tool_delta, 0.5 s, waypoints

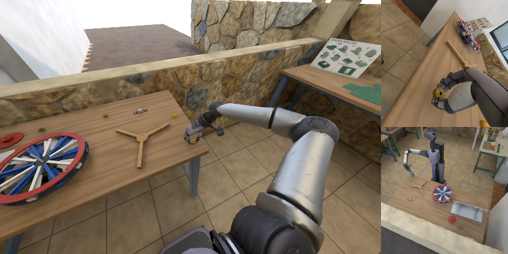R 12 495 384, -1 100 0, -99 -1 -16, 17, tips 13 23 104, 20 52 105, 5 53 105, -8 34 50. Base. Head -26 46. Camera 539, 0 72 70, 100 0 0

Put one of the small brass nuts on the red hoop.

R500500433500500500485t501517495i499492497m500490496r500500498 B500500500 E500500
